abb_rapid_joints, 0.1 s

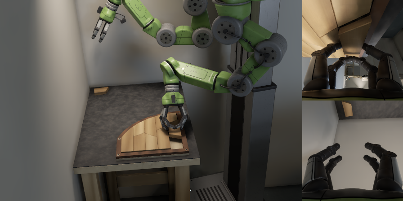R joints 19 -12 92 65 123 150 23, 534 -333 329, 51 -9 -85, 19 98 0, 60, tips 18 -38 147, 18 38 147, -18 38 147, -18 -38 147. L joints -41 -64 85 77 30 -147 82, 298 163 51, 10 52 -85, -98 18 -1, 42, tips 18 28 146, 18 -31 146, -18 -6 140, -18 5 139. Torso joints 738. Base. Camera 636 1415 910, -17 -86 -49, -97 23 -6
T_ROB_R: MoveAbsJ [19.0,-11.9,91.7,65.1,122.7,150.4,22.9], vmax, fine, tool0;
T_ROB_R: g_MoveTo 60.4;
T_ROB_R: Set_thumb [18.4,-38.5,146.7];
T_ROB_R: Set_index [18.4,37.9,146.7];
T_ROB_R: Set_middle [-18.4,37.9,146.7];
T_ROB_R: Set_ring [-18.4,-37.9,146.7];
T_ROB_L: MoveAbsJ [-40.8,-63.8,85.4,76.7,29.6,-147.1,81.9], vmax, fine, tool0;
T_ROB_L: g_MoveTo 42.4;
T_ROB_L: Set_thumb [18.2,27.7,146.0];
T_ROB_L: Set_index [18.4,-30.7,145.9];
T_ROB_L: Set_middle [-18.4,-5.5,139.7];
T_ROB_L: Set_ring [-18.4,4.6,139.2];
Set_torso [737.5];
Set_base [0.0,0.0,0.0];

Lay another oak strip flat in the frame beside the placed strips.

T_ROB_R: MoveAbsJ [19.0,-11.8,91.5,65.2,122.8,150.3,23.0], vmax, fine, tool0;
T_ROB_R: g_MoveTo 60.7;
T_ROB_R: Set_thumb [18.4,-38.4,146.7];
T_ROB_R: Set_index [18.4,37.8,146.8];
T_ROB_R: Set_middle [-18.4,37.8,146.8];
T_ROB_R: Set_ring [-18.4,-37.8,146.8];
T_ROB_L: MoveAbsJ [-41.2,-62.5,85.3,75.3,29.4,-146.9,82.2], vmax, fine, tool0;
T_ROB_L: g_MoveTo 27.3;
T_ROB_L: Set_thumb [18.2,-5.4,132.0];
T_ROB_L: Set_index [15.4,16.7,123.0];
T_ROB_L: Set_middle [-18.4,13.5,128.6];
T_ROB_L: Set_ring [-18.4,-13.4,128.2];
Set_base [0.1,0.0,0.0];
